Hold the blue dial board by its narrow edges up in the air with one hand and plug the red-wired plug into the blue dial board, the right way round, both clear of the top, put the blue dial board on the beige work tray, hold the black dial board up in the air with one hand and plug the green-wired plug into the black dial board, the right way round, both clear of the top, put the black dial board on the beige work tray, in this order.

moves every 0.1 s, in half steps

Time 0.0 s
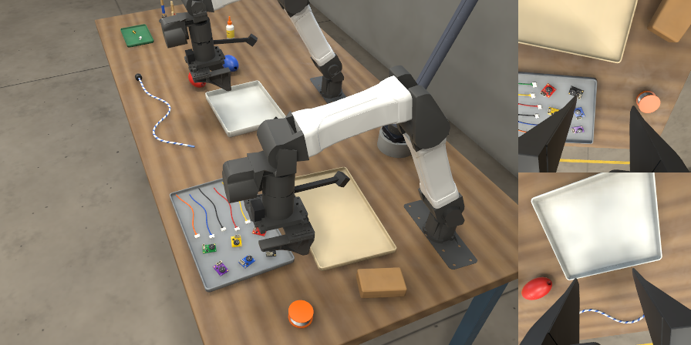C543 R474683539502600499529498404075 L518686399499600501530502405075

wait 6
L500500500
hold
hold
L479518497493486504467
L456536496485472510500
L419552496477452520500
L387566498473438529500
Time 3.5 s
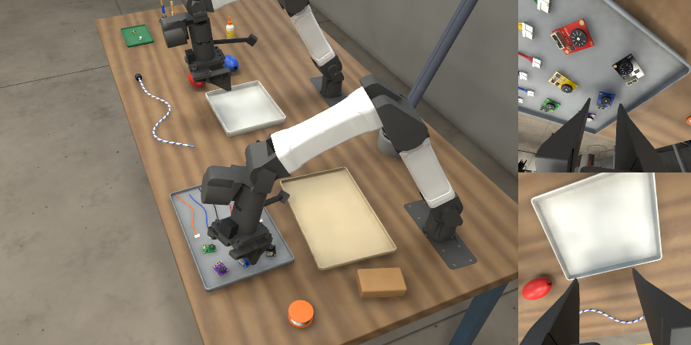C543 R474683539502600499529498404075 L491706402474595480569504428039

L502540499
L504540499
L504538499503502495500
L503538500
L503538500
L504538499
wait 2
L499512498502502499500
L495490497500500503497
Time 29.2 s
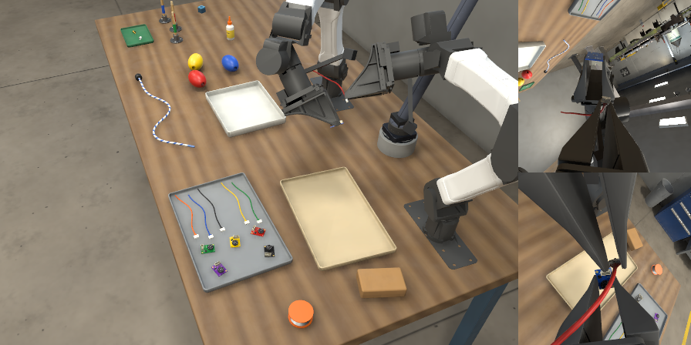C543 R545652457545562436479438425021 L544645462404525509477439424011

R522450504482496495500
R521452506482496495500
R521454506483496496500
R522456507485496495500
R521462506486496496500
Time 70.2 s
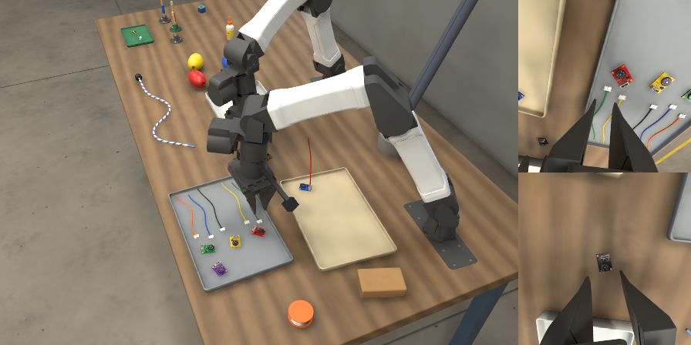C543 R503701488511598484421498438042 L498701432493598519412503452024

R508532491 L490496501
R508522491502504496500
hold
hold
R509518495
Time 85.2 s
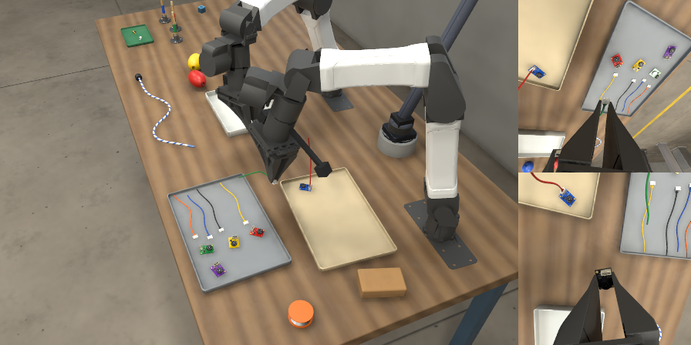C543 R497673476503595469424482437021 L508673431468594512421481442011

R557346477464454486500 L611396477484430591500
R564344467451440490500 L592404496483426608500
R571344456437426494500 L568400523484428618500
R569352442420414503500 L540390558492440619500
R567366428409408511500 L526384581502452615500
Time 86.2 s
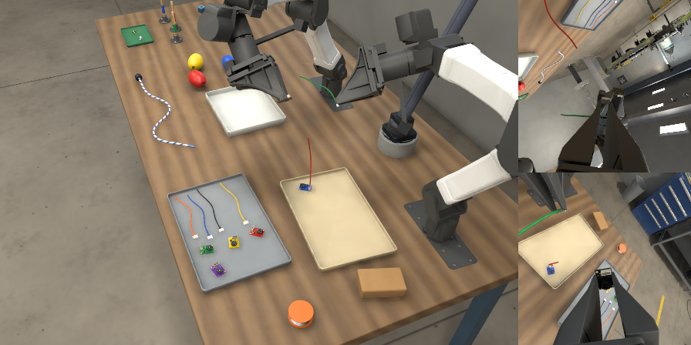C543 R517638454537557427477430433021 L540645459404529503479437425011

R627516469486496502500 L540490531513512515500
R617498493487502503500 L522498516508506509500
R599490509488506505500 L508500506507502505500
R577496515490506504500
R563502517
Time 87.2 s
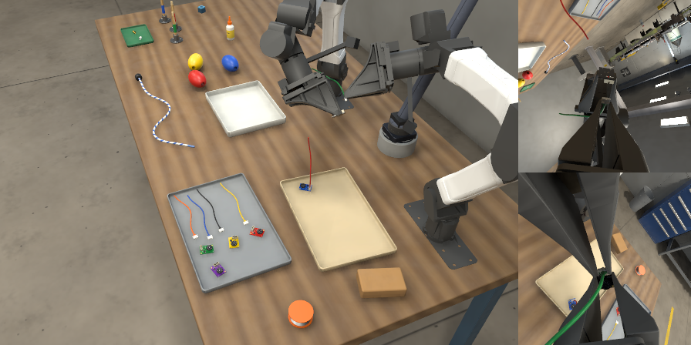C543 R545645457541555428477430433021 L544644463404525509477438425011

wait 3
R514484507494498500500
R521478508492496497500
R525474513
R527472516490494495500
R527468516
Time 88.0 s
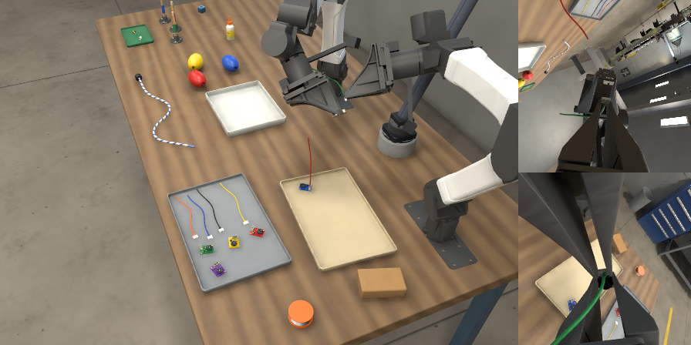C543 R546645457542555427477429433021 L544644463404525509477438425011

R523468514
R522472513492496497500
R519476513
hold
R516482510
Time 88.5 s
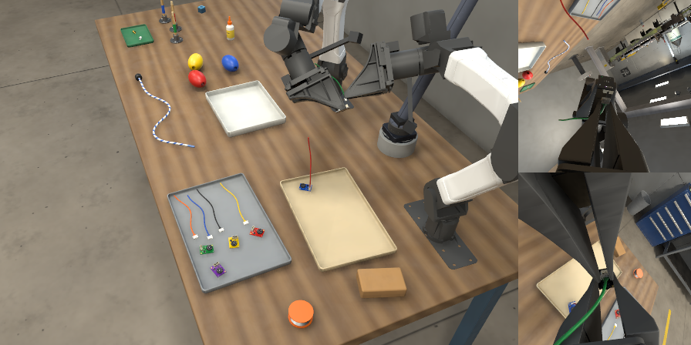C543 R547643458543553427477428434021 L544644463404525509477438425011

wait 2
L502506490500496500500
R516480510492496497500 L505510482494496500500
R516482510492494499500 L506512479494494500500
R516484510490494504500 L506514479493494498500
R511486506491496505500
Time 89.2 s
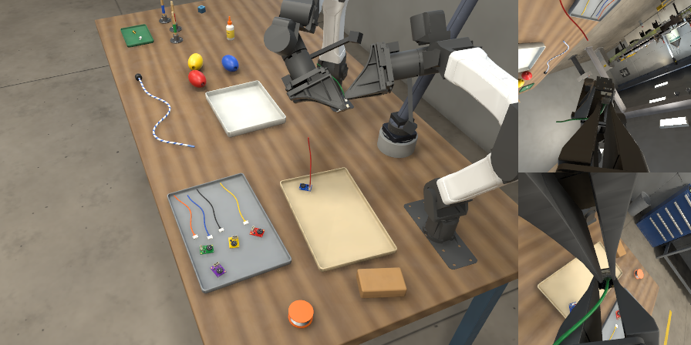C543 R548643458543553427477428434021 L544645462404526508477438425011

R507490505491498508500
R505490503 L502510485
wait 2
R510484505496500501500 L505514490492502497500
R514480507496498495500 L506518492490504495500
R514480507495498497500 L507518486490502495500
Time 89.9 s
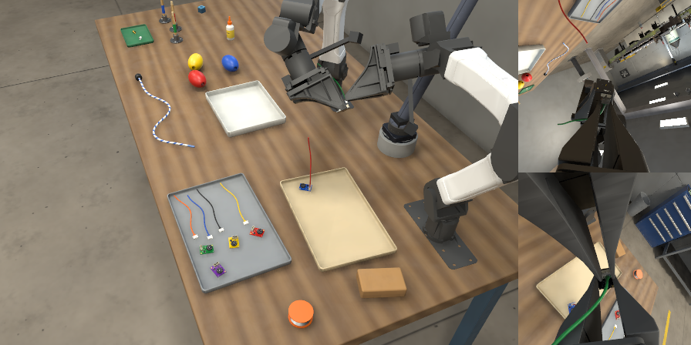C543 R547643458543552427477428435021 L544645461404526507477437425011

R514484507493496501500 L505516482493498498500
R511486506493498504500 L506516479493496498500
R505490506494500505500 L506516473490494498500
R500490506495500504500 L506516468485492498500
R497486505 L506516458478492496500
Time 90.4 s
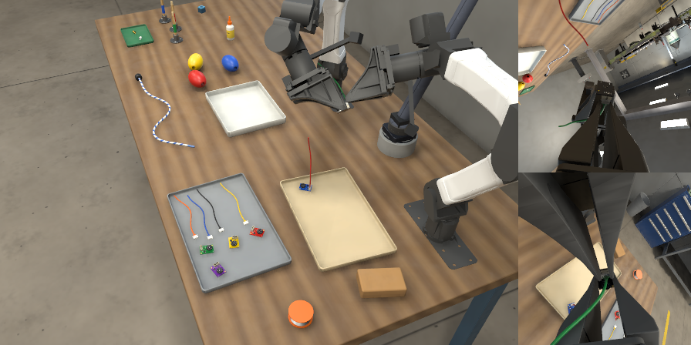C543 R548643458543552426477427435021 L545646461404527507477438425011

R498470510491500502500 L507522441463490495500
R500450516486496499500 L511532421451486493500
R505434524482494497500 L515538405435484490500
R508418530478492496500 L517544389426482488500
R509416532 L519544388426482488500
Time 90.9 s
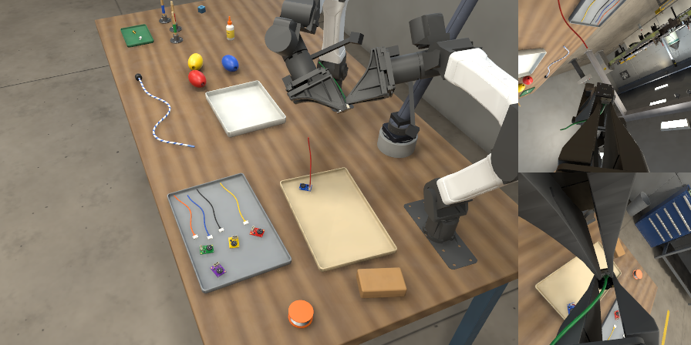C543 R547643458542552426477427436021 L545647460404528505477436427011

R511422530 L517540398430484490500
R510448520486494499500 L511530434452492491500
R509474511493498501500 L506516476478500496500
R507490505498498501500 L502506496490502498500
R504498502500500503500 L499496508500504500500
R503500500 L499494508501504502500
hold
L498496507501504502500
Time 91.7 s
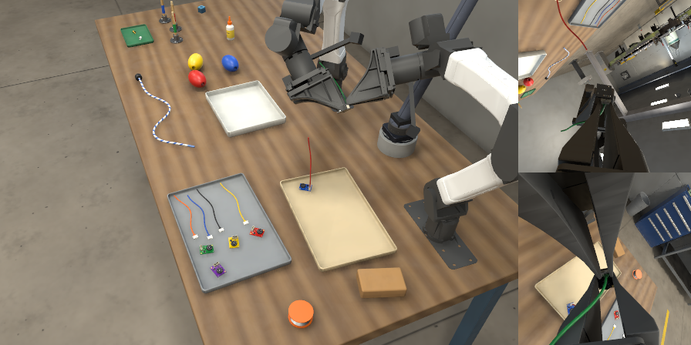C543 R547643458543552426477427435021 L545647460404528506477436427011

hold
hold
L500498503503502500500
L499498498501500502510
L500498497501500502506
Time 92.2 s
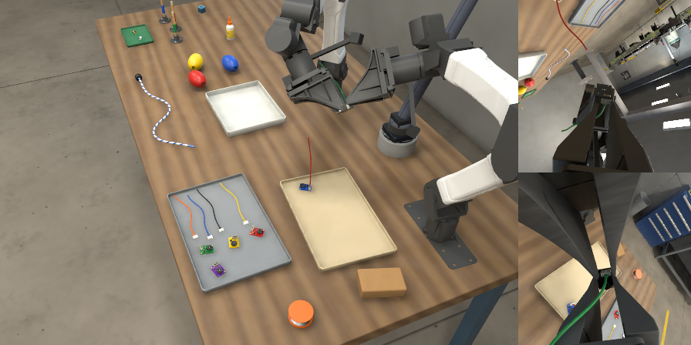C543 R547644458543553426477427435021 L545647460404529506476436427018

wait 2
L500500497502500499500
L502502499501496492500
L502504499500492484500
L501502504500490479500
L498498507500488479500
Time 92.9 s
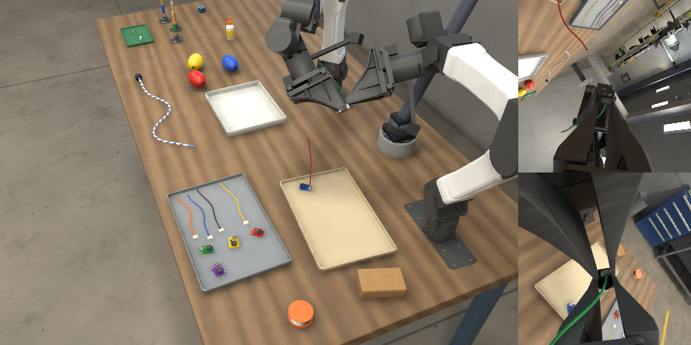C543 R547644458542553426477427435021 L545647460405531504476436427017

L500500506500490482500
L500500503500492484491
L501500502
L502500499501498492500
hold
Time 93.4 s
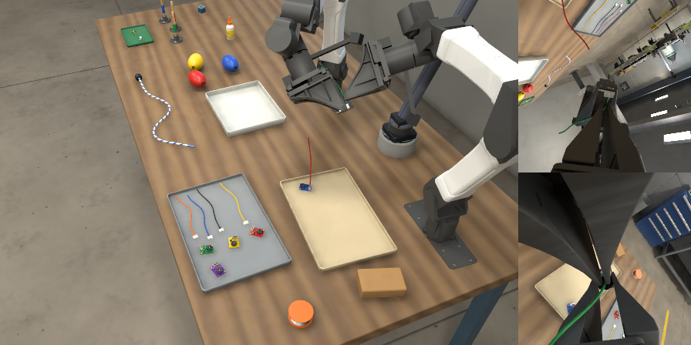C543 R547644458542553426477427435021 L544646462407537499476438425006

hold
R504494502497498500500 L503504497500498494500
R510490502496496498500 L506506489498496494500
R510482505495496497500 L509510471488494492500
R509472508492494497500 L512514453476492491500
R510454515488492495500 L516522433461492486500
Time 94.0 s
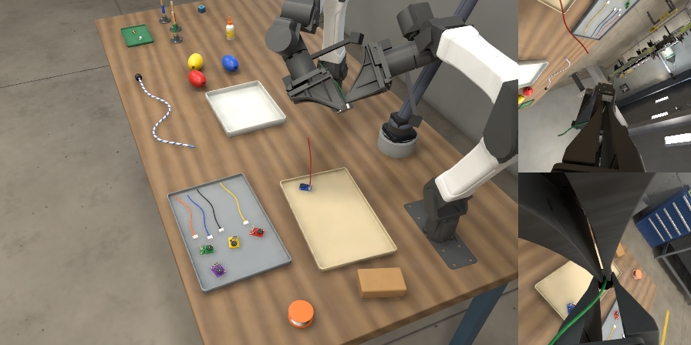C543 R548643458543552426477427435021 L545647460408539497475437426006

R513434523481490493500 L521530418450492483500
R516416531476488491500 L527536397435492477500
R520402535474486491500 L533542380424492471500
R522400537472484490500 L535542379423492469500
hold
R523402538474484491500 L535542382424492471500
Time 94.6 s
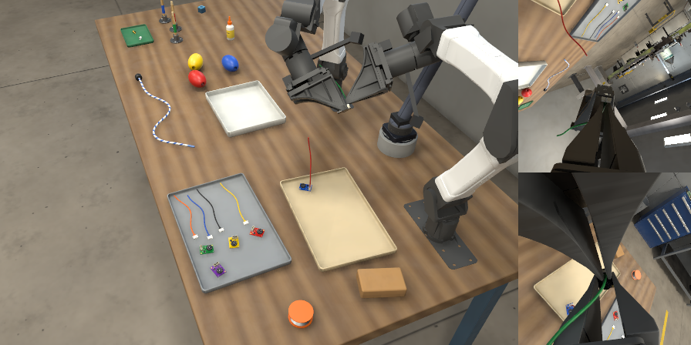C543 R547642458542551425477426437021 L545647459408539496476436427006

R522408537 L533540389428492473500
R518432527481488493500 L522532416445494479500
R515458517489490494500 L512520450467496489500
R512478511495494497500 L501504483487498498500
R510492505499496498500 L492488507504500505500
R508496503500496497500 L491484514507500508500
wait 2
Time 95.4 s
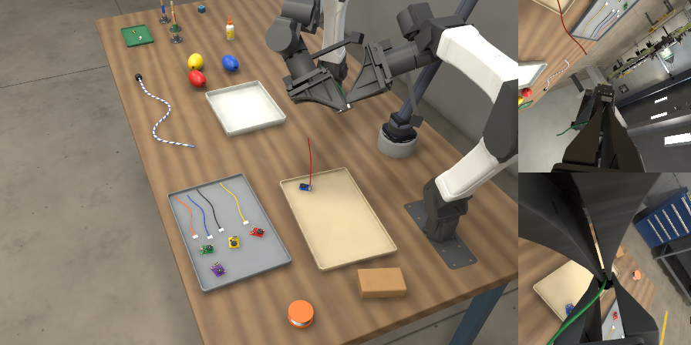C543 R548643458543552426478426436021 L545647460408539496476437426006

hold
R489502499497494500500 L507488496500496503506
R470514499497492500500 L518486484496492501500
R447546509503492500500 L519478467496482501500
R423586525513498499500 L511468443497468503500
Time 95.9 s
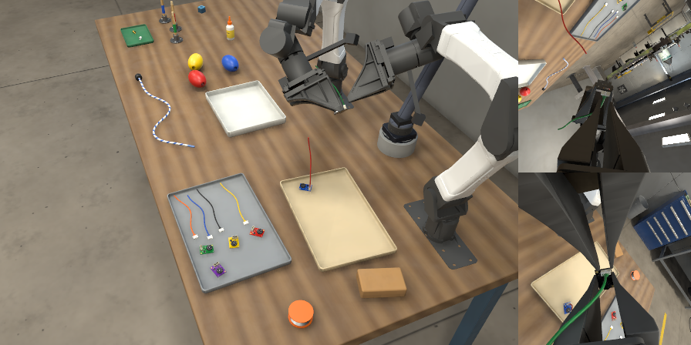C543 R544645458544551426479426436021 L546645459408539495478438425012

R412630542538510504500 L486464403504448505500
R416658553562520510500 L466462362508430506538
R429662531590530517500 L460464325508416509500
R435654499607534528500 L470466308508412509500
R438642472611532538500 L491468305508412512500
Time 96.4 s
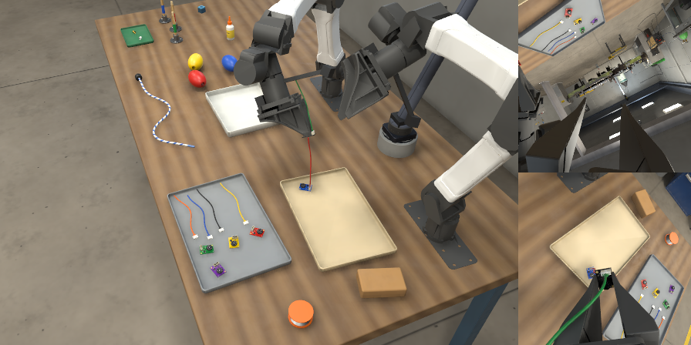C543 R529668460531577445473451417021 L539641434419538456515441421050

R449632460601526545500 L511468307508412512500
R468646470588518537500 L536466311506412513500
R478668490579514526500 L556466318505414514500
R483674507566510514500 L575466333502416514500
R486662518552508505500 L588466351501422513500
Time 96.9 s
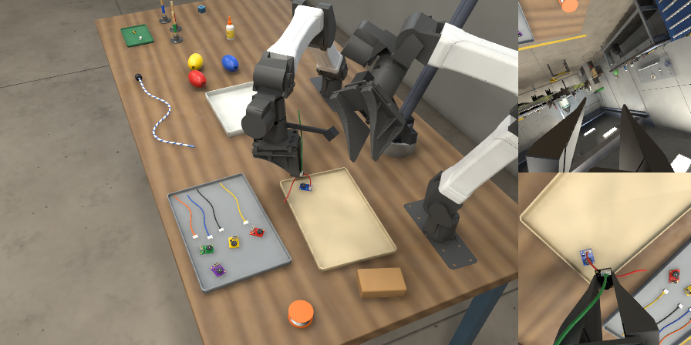C543 R524689450514596476474481405021 L543639402449537422555445437050

R493624519535506501500 L587466378499432511500
R496582514524504500500 L580470403499444511500
R499552508 L565474432498458510500
R501538504 L551478452498470507500
R501536504508502501500 L532480472497482505500
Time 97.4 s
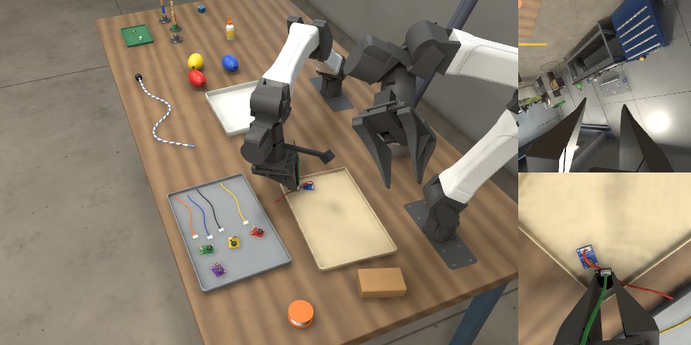C543 R524703453514599490472494404021 L556636383480536409577449463050

R502540506510502499500 L521482484
R504542507
R504544507
R504542507510502499500
R504542507
hold
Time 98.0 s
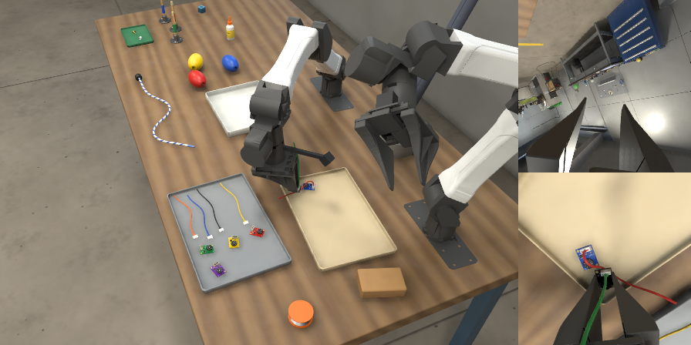C543 R524705453515599491472495404021 L557635382481536408578449464050

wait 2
R500506500501502502500
R498478494494500502510
R498474491
R498474491
R499474490493500504500
R499476490
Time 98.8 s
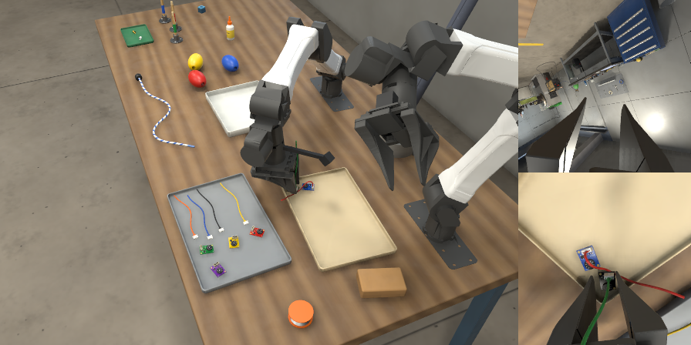C543 R524704453515599491472495404031 L557635382481536408578449464050

hold
R498478491494500502500
R492486491497498503500
R484488485498498501519
R470464465491498505500
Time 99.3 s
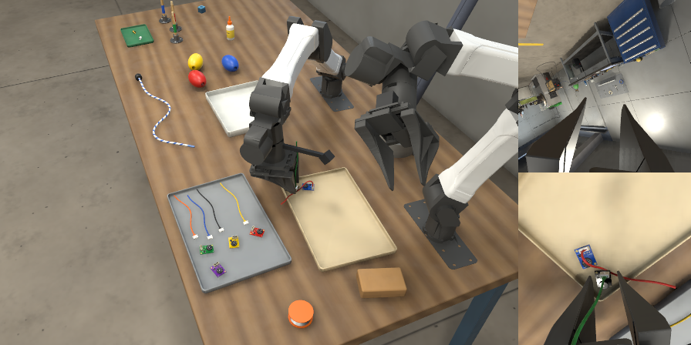C543 R522702451513598488472492404046 L557635382481536408578449464050

R456442450485496508500
R448418450477496510500
R440388462471494512500
R438342490465496518500
R439304516460496522500
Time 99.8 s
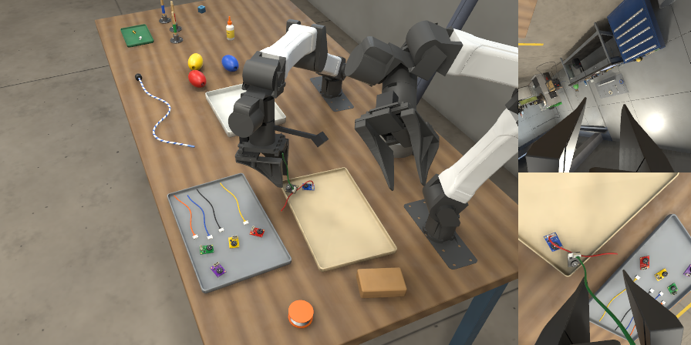C543 R511679440501594465475467409050 L557635382481536408578449464050

R449306545464496523500
R460320570472496519500
R476348585482496516500
R487378588
R503406585497496505500
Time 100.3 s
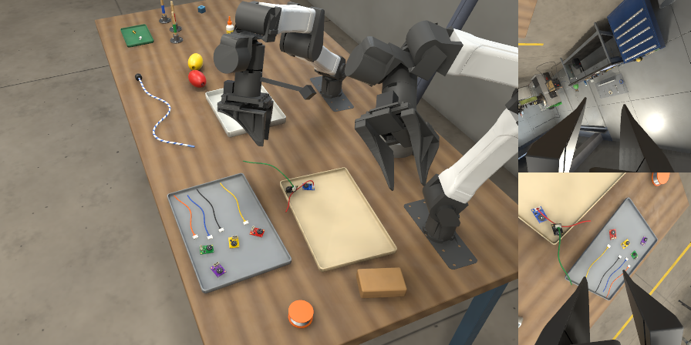C543 R501655447489587451479450416050 L557635382481536408578449464050

R513424576500496503500
R520454559
hold
R523500544
hold
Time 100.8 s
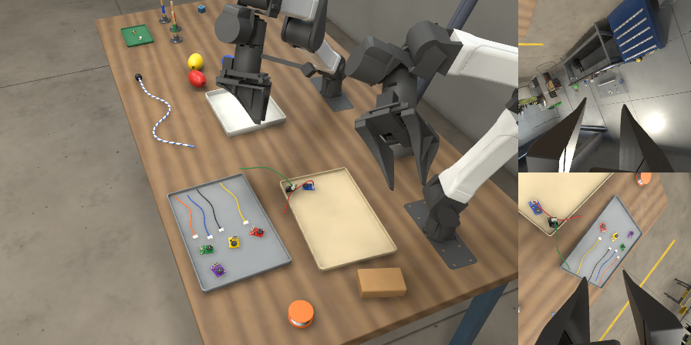C543 R500647451485584447482445418050 L557635382481536408578449464050

hold
hold
hold
hold
hold
